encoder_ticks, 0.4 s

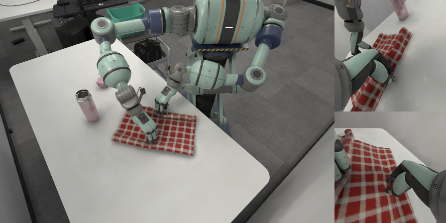R joints 92 80 -112 105 104 -34 -29, 489 -373 16, 1 3 -100, 74 68 3, 12, tips 14 33 124, 21 60 126, 4 61 125, -13 61 122. L joints 66 -21 -92 86 35 -78 58, 336 -310 16, 3 5 -100, -65 76 2, 12, tips 15 -33 125, 21 -61 125, 4 -61 125, -12 -61 122. Torso joints 259. Camera 960 -335 740, -64 5 -77, 5 100 2
3095,2959,772,3245,3230,1661,1718,12,14,33,124,21,60,126,4,61,125,-13,61,122,2799,1812,1002,3029,2444,1158,2706,12,15,-33,125,21,-61,125,4,-61,125,-12,-61,122,259

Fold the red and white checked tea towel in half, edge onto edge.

3089,2936,778,3212,3243,1659,1703,13,13,32,124,21,61,126,4,61,126,-13,61,122,2798,1811,1001,3025,2446,1159,2704,13,15,-33,125,22,-62,125,4,-61,125,-13,-62,122,259
